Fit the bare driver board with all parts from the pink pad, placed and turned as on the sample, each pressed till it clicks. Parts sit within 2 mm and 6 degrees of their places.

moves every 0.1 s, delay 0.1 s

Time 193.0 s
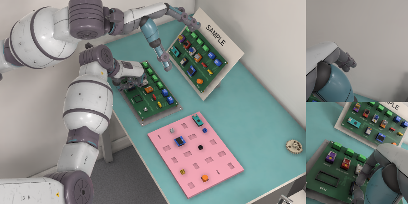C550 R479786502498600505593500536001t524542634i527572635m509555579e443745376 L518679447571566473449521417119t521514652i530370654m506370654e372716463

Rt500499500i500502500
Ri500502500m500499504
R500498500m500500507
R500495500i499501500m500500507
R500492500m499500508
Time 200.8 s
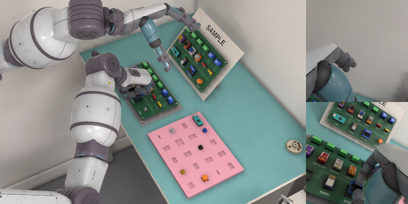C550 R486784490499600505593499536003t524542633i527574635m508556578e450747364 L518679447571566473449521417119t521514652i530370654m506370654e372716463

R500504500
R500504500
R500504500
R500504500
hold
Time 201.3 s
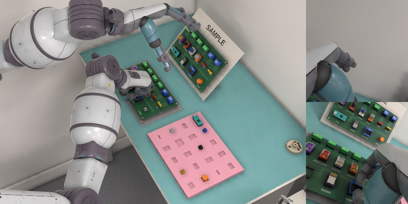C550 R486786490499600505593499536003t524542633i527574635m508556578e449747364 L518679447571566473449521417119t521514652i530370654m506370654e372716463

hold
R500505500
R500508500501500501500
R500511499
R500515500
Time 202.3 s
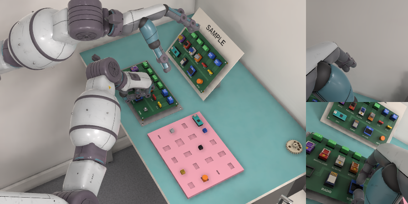C550 R486787490498600507593499536003t524541631i527574634m508556578e448748363 L517680447571566473449521417119t521514652i530370654m506370654e372716463

R500499500
R500498500
hold
hold
hold
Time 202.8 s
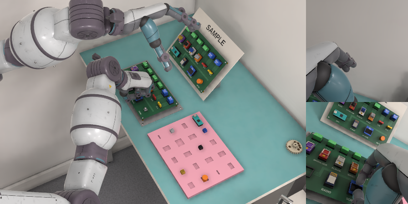C550 R486786490498600506593500536003t524542633i527574635m508556578e449748363 L518679447571566473449521417119t521514652i530370654m506370654e372716463

Rt501505498i501495498
Rt500502499i500498499
Rt500499500i500501500
hold
Rt500499500i500502500
Rt500499500i500502500m500499504
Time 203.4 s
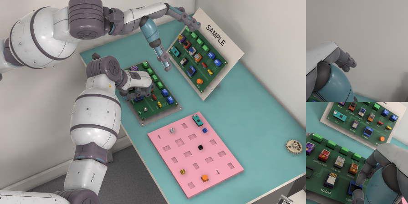C550 R486786490498600506593499536004t524541633i527574635m508556578e449747364 L518679447571566473449522417119t521514652i530370654m506370654e372716463

Rm500498508
R500499500m500498509
R500495500m500500508
R500492500m500501506e505497501
R500491499t500498500i499502500m500501504
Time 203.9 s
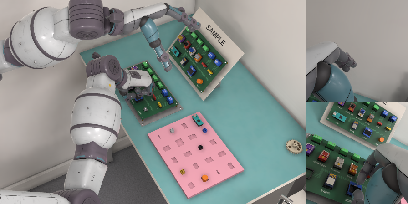C550 R486784490498600506593499536004t524540633i527576635m508554590e449747364 L518679447571566473449521417119t521514652i530370654m506370654e372716463

R504491497
R509492496m500500501
R517495492499500500500
R525497488
R534498484
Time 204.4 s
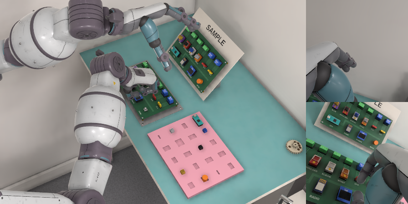C550 R491780487498600506593499536007t524539633i526578635m508554592e452746363 L518679447571566473449521417119t521514652i530370654m506370654e372716463

R540498481
R543499479e519491483
R544499479500501499500e520490484
R543499480
R542502480499500500500
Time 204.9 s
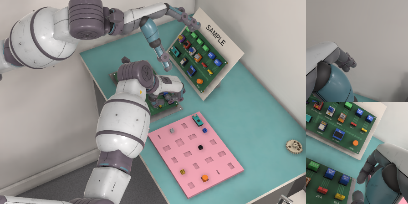C550 R514779477499600505593499536007t524539633i526578635m508554593e461742355 L518679447571566473449521417119t521514652i530370654m506370654e372716463

R543502480
R541504481
R535507483500500499500
R527507488
R518510492
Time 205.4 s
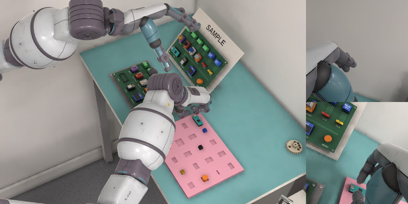C550 R535782467499600504593499536007t524539633i526578635m508554593e468738349 L518679447571566473449521417119t521514652i530370654m506370654e372716463

R510513495e503498496
R504510497e502499497
R502503499
hold
hold
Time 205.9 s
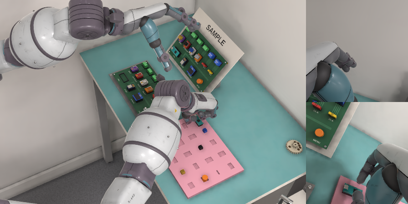C550 R539785465500600505593499536007t524539633i526578635m508554593e470737347 L518679447571566473449521417119t521514652i530370654m506370654e372716463

R499506501
R499511502
R499511501
R500505501
hold
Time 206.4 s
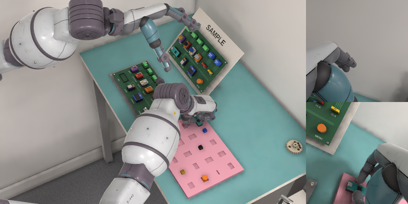C550 R539789465500600505593499536007t524539633i526578635m508554593e468737348 L518679447571566473449521417119t521514652i530370654m506370654e372716463

R500501500
Rt500502500i500498500
Rt500506500i500495500
Rt500505500
Rt500499500i500499500
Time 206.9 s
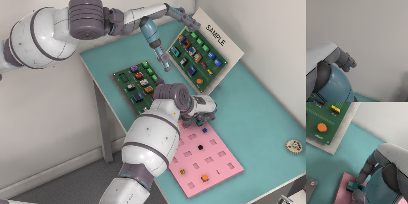C550 R539789466500600505593499536004t524541633i526576636m508554593e468738348 L518679447571566473449521417119t521514652i530370654m506370654e372716463

Rt501501499i501498498m500500499
Rt501502499i501497498m500500497
Rt501503499m500500496
Ri500497499m500500496
Rm500500496
hold
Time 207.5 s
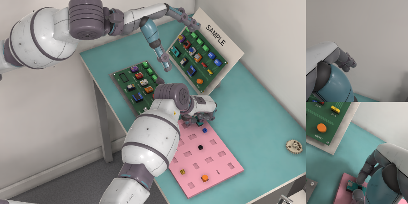C550 R539789466500600505593499536003t524542633i527575635m508554588e468737348 L518679447571566473449521417119t521514652i530370654m506370654e372716463

hold
R500500500
R500499500
R501497500
R501495500
R500493500
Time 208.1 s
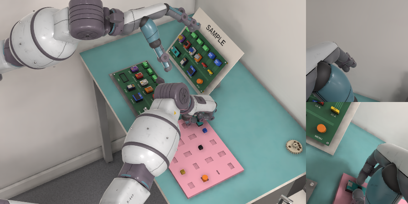C550 R539789465500600505593499536002t524542633i527574635m508554586e469737348 L518679447571566473449521417119t521514652i530370654m506370654e372716463

R499492501
R496489503
R492486506
R484488512
R477491518
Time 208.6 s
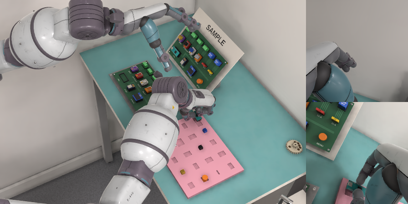C550 R537783467500600505593498536002t524542633i527574635m508554586e469737348 L518679447571566473449521417119t521514652i530370654m506370654e372716463

R469495524
R463496529e489503520
R460496531
R460495531
R460497531
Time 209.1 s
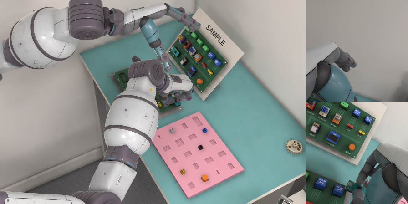C550 R518780482500600505593499536002t524542633i527574635m508554586e463739358 L518679447571566473449521417119t521514652i530370654m506370654e372716463

R460500531
R460501531e484501526
R460500531e484499525
R460499531
R460499531
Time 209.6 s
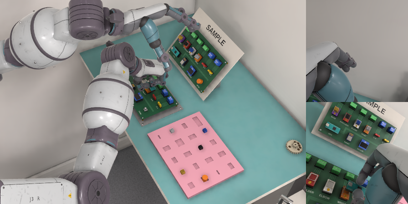C550 R496779499500600504593499536002t524542633i527574635m508554586e454740373 L518679447571566473449521417119t521514652i530370654m506370654e372716463

R460502529
R462503529
R468503525
R475504519e488496516
R484507512
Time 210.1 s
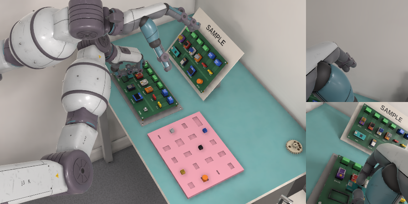C550 R476781514499600504593499536002t524542633i527574635m508554586e442739387 L518679447571566473449521417119t521514652i530370654m506370654e372716463

R491507508
R496505504
hold
hold
hold
R499504499499497501500
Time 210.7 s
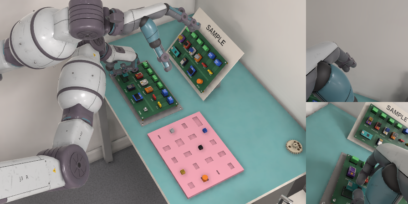C550 R472783517499600504593499536002t524542633i527574635m508554586e439738390 L518679447571566473449521417119t521514652i530370654m506370654e372716463

R499507499497496502500
R500507499498497502500
R500504500
R500504499500500500500
R499504500
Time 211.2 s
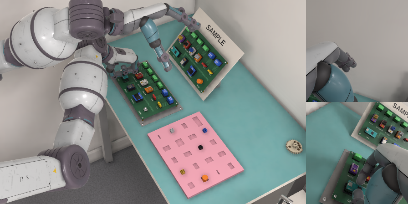C550 R472786517497600502592502540002t524542633i527574635m508554586e440738390 L518679447571566473449521417119t521514652i530370654m506370654e372716463

R500504500
R500504500
hold
hold
hold
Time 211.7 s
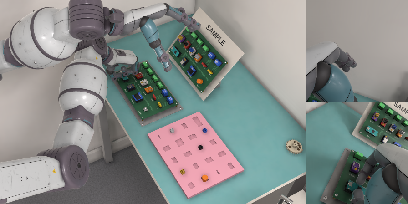C550 R472787517497600502592502540002t525542633i527574635m508554586e439738390 L518679447571566473449521417119t521514652i530370654m506370654e372716463

R500504500t499503499
R500507500m500500501
R500511499t500503499m500500502
R500513499
R500513499
hold
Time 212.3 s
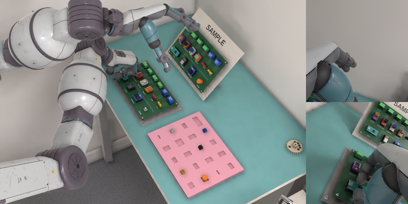C550 R472788517497600502592501540002t524542631i527575634m508554588e439738390 L517679447571566473449521417119t521514652i530370654m506370654e372716463

hold
R501510499
R501505499
R501499499
R500498499
hold
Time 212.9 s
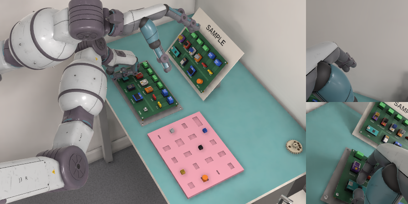C550 R472788517497600502592502540002t524542632i527575634m508554588e439738390 L518680447570566473449521417119t521514652i530370654m506370654e372716463

Ri500496499
hold
Rt500502499i500497499
R500500499t500501500i500499500
Rt500499500i500501500
hold
Rt500498500i500502500
hold
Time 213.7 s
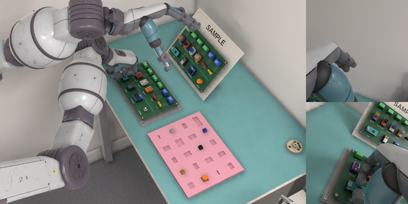C550 R472787517497600502592502540003t525542633i527576635m508554588e439738390 L518679447571566473449521417119t521514652i530370654m506370654e372716463

Rt500498500i500502500
Rt500498500m500500502
R500501500t500498500m500500503
R500498500m500500504
R500495500
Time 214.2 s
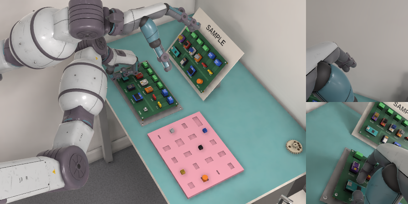C550 R472787516497600502592502540007t524539633i527578635m508554590e439738390 L518679447571566473449521417119t521514652i530370654m506370654e372716463

R500493500m500500502
R500491499t500498500i499502500
R502490495
R506491490
R511494482e513504483
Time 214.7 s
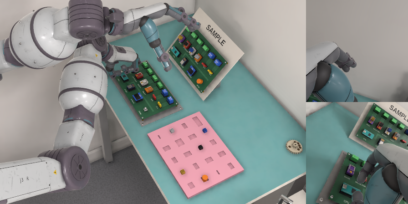C550 R473782515497600502592502540009t524537633i526580635m508554593e440738389 L518679447571566473449521417119t521514652i530370654m506370654e372716463

R516496474
R523497464
R528498457
R530499453501501500500
R530499453e520508455
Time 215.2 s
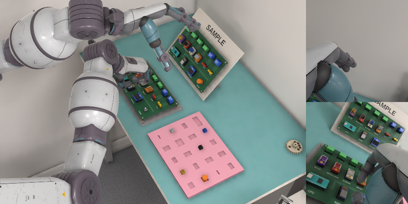C550 R484779497498600502592501540010t524537633i526580635m508554593e448743374 L518679447571566473449521417119t521514652i530370654m506370654e372716463

R529500453e520505456
R529500454e517503458
R529502454e515502457
R530500454500501500500e515500457
R530501453e514499457
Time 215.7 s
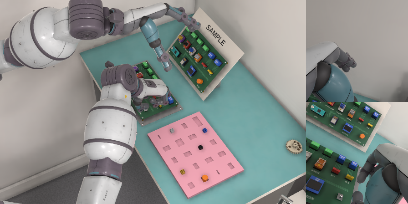C550 R500779472498600504592500539010t524537633i526580635m508554593e458746350 L518679447571566473449521417119t521514652i530370654m506370654e372716463

R530502453e513498457
R530501454500501500500e512495457
R529500454
R529500454
R529502453500500500500
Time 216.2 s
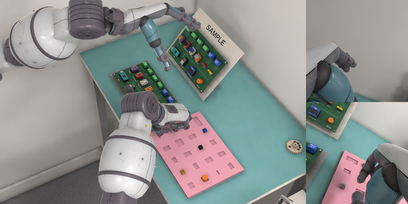C550 R517779446499600504593499538010t524537633i526580635m508554593e465744326 L518679447571566473449521417119t521514652i530370654m506370654e372716463

R530501453
R530501454500501500500e509486458
R529503454
R528506456500501500500
R524506463
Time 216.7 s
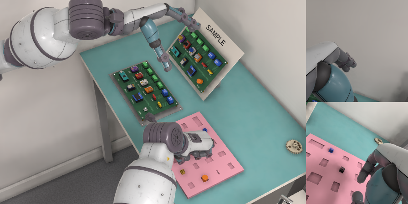C550 R533780420500600504593499537010t524537633i526580635m508554593e469738302 L518679447571566473449521417119t521514652i530370654m506370654e372716463

R518508471
R512511481
R507514489
R504508495
R501503498
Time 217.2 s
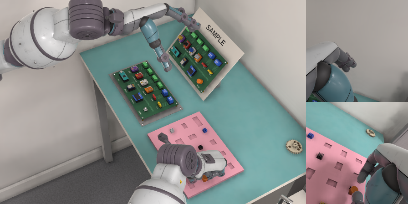C550 R540785409500600505593499537010t524537633i526580635m508554593e469734291 L518679447571566473449521417119t521514652i530370654m506370654e372716463

hold
hold
R501508501501500500500
R502514502501500499500
R501513502
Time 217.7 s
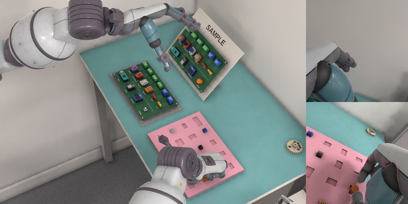C550 R540788408500600505593498537010t524537633i526580635m508554593e468735291 L518679447571566473449521417119t521514652i530370654m506370654e372716463

R501507502
hold
hold
Rt500502501i500499501
Rt500505501i501496501
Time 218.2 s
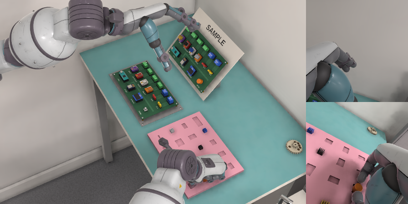C550 R541790409501600505593497537009t524537633i526580635m508554593e467736292 L518679447571566473449521417119t521514652i530370654m506370654e372716463

Ri501495500
Rt499500500i501495500
Rt500497500i500498500
Rt500501499i500498499m500500499
Rt501505498i500496498m500500496
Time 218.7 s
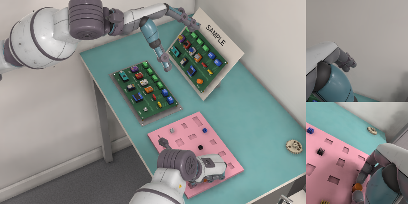C550 R541790409501600505593497537005t524539633i527575635m508554593e467736292 L518679447571566473449521417119t521514652i530370654m506370654e372716463

Rt501508497i501494497
Ri501494497m500500496
R500501500t501508497i501493497m500500496
Rt501507498m500500496
Rm500500496
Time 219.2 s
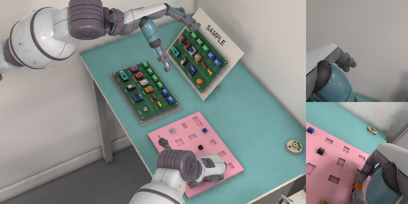C550 R541790409501600505593497537003t524541632i527574634m509554586e467736292 L518679447571566473449521417119t521514652i530370654m506370654e372716463

Rm500500496
hold
R500499500m500500496
R500498500
R500497500
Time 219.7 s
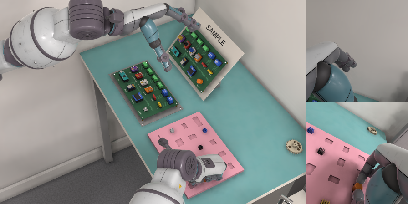C550 R541790409501600505593498537003t524541632i527574635m509554580e467736292 L518679447571566473449521417119t521514652i530370654m506370654e372716463

R500495500m500501499
R500493500
R500492500
R498488504
R494485509500501500500e505497505
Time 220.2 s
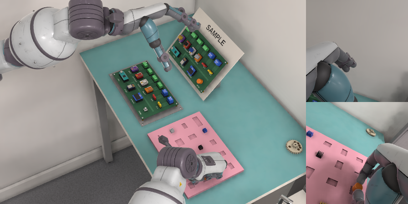C550 R541787409501600505593497537003t524541632i527574635m509555579e468735292 L518679447571566473449521417119t521514652i530370654m506370654e372716463

R489486516
R484490523
R477493532500501501500
R473495538
R472495541499502500500
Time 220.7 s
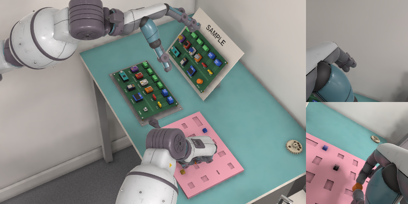C550 R532781422500600506594498535003t524541632i527574635m509555579e468737300 L518679447571566473449521417119t521514652i530370654m506370654e372716463

R472496541
R471497541500501500500e494510538
R471499541500501500500e493509538
R472500541500502500500e490509540
R471500541e489509540
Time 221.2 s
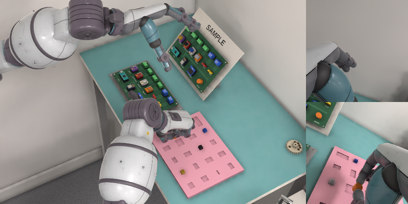C550 R516779444500600505595498532003t524541632i527574635m509555579e464744320 L518679447571566473449521417119t521514652i530370654m506370654e372716463

R471499541500501499500e488507540
R471501541500502500500e487506540
R472500541e487503540
R473503538500501500500e486502537
R478504532500501499500e487502531
